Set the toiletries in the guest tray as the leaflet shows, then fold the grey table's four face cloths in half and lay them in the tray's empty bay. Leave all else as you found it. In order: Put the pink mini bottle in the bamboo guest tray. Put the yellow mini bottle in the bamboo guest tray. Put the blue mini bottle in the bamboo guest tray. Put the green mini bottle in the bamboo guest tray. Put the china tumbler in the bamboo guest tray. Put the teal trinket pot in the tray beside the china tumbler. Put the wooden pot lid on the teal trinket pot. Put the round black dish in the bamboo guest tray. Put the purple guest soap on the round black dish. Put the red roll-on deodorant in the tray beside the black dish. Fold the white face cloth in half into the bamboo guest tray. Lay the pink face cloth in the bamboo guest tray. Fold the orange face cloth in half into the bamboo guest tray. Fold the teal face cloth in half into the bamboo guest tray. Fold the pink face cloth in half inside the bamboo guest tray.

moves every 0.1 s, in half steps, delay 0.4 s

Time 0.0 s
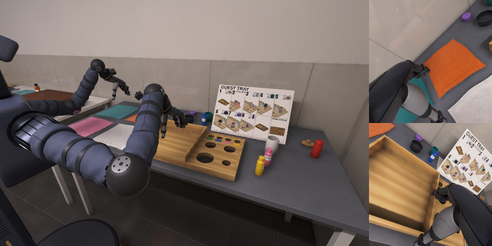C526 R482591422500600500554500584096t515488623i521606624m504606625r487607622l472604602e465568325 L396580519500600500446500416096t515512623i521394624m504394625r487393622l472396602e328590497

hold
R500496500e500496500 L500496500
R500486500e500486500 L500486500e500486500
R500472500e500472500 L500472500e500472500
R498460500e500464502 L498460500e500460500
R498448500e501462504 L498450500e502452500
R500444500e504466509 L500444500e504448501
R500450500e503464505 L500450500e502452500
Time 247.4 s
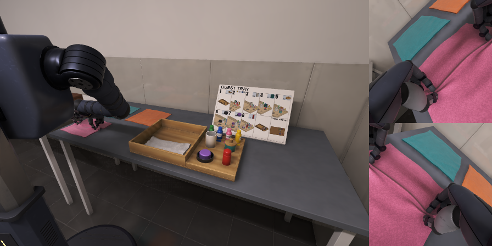C526 R350629506492600503527499596000t516537623i517555624m506544570r490540562l479540556e420574444 L311629527508600496435502424000t516464623i517448624m507456567r491460560l479461554e264564440

Rt500503499i500497499m500500497r500501498l500500498 Lm500500503r500500502l500500502
Rt500502500i500499500 Lt500499500i500499500m500500504r500500503l500501503
Rt500501500m500500501r500502500l500500501 Li500499500m500500504r500500503
Ri500500501m500500503r500501502l500500502 Lr500500503l501501502
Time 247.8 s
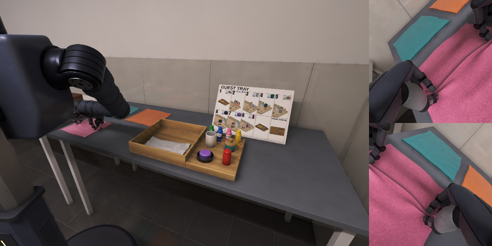C526 R350629506492600503527499596000t516537623i517556624m506544566r490540559l479541553e420574444 L311629527508600496435502424000t516465624i517448625m507456566r490459559l478459553e264564440

Rt499500500m500500504r500500503l500499503 Lm499500502l501500502
Ri499500500m500500503r500499503l500499503 Lt499500500m499500502r500500502
Rm500500503r500499503
Rl501500502 Ll500500501
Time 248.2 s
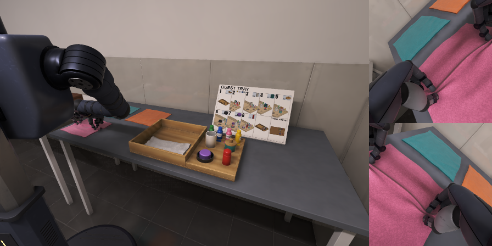C526 R350629506492600503527499596000t516536624i516556625m506544566r490542559l478541553e420574444 L311629527508600496435502424000t516465624i517447625m507456570r490459562l478461556e264564440

Rm500500502r500500502 Lm500500501
Rt500502500i500498500m500500502l501500502 Lt500498500i500501500r500501501
Rt500508498i501492498m500500501l500500501 Lt500492498i501507498r500501500
Rt501515495i502486495m500500498r500500498l500500498 Lt501485495i502513495m500500497r500500497l500500498
Rt502519493i504482492m500500497 Lt501481493i503517492l501500497
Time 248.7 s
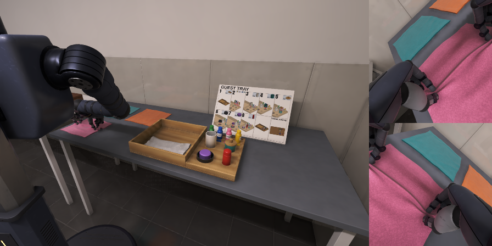C526 R350629506492600503527499596000t515536624i516556625m506544572r490541563l479540558e420574444 L311629527508600496435502424000t516465624i517447625m506456572r490460564l478461558e264564440

Rt502519493m500500497r500500497 Li503517492
Ri502482492m500500497r499500497l501501498 Lt501481493m500500497r500500497l501499498
Rm500500497l501501498 Ll500499498
Ri496484493m500500497r500501497l500501498 Li502517492m501500497r500499497l500499498
Rm500500497r500501497l500500498 L500504500m501500497r500499497l500500498
Ri500483492m500500497l500500498 Ll500499498
